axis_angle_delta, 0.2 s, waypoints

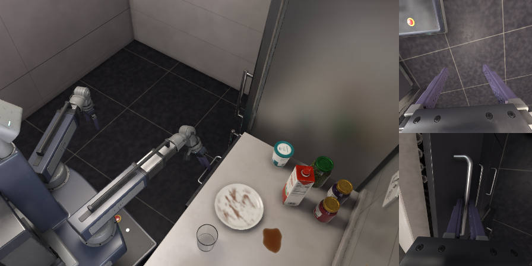R 616 -270 76, 9 -55 -83, -13 82 -56, 13. L 396 404 35, 0 0 -100, 0 100 0, 80. Camera -44 -745 1422, 47 39 -79, 68 -73 5

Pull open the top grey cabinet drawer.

right position: 0.0 0.0 -0.1; rotation: 0.92 0.34 0.20 0.5; gripper: 0.0
left position: 0.0 0.0 0.0
